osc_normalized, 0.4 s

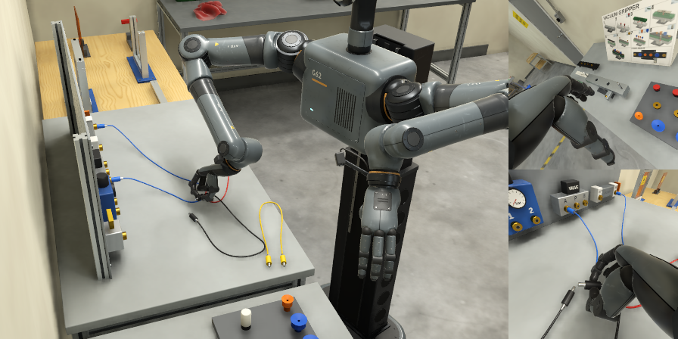R 424 -223 44, 47 11 -87, 5 -99 -10, 1, tips 16 33 107, 25 57 108, 6 44 64, -13 41 57. L 441 435 303, 0 0 -100, -71 -71 0, 96, tips 17 13 122, 29 -106 123, 6 -107 125, -18 -107 121. Base. Camera 1175 1002 1075, -52 -66 -54, -79 61 2

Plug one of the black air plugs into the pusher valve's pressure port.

[0.124, -0.424, 0.282, 0.137, 0.076, -0.323, 1.00, 0.001, 0.007, -0.005, 0.000, 0.000, 0.000, 0.000, 0.007, -0.007, -0.001, 0.006, -0.005, 0.000, 0.000, 0.000, 0.000, 0.000, 0.000, -1.00, 0.000, 0.000, 0.000, 0.000, 0.000, 0.000, 0.000, 0.000, 0.000, 0.000, 0.000, 0.000, 0.000, 0.000, 0.000]
